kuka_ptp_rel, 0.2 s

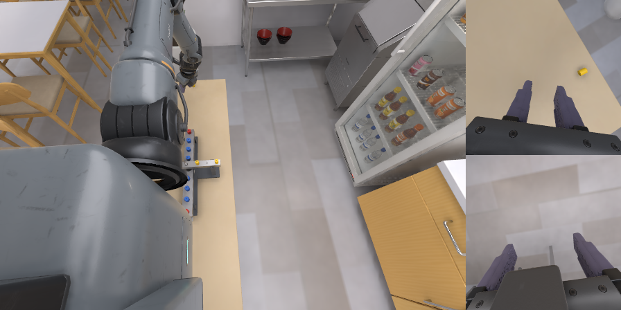R joints 9 -2 1 97 -21 -95 20, 520 -214 964, 21 0 -98, 0 -100 0, 94. L joints -1 102 -83 78 -22 8 42, -9 807 955, -28 25 -93, 68 74 -1, 37. Torso joints 580. Base. Head 85 65. Camera 165 61 1691, 4 43 -90, 100 -9 0

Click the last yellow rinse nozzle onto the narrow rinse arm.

L: PTP_REL {A1 -2.35, A2 -2.39, A3 -1.67, A4 -5.44, A5 9.11, A6 -0.22, A7 -13.12}
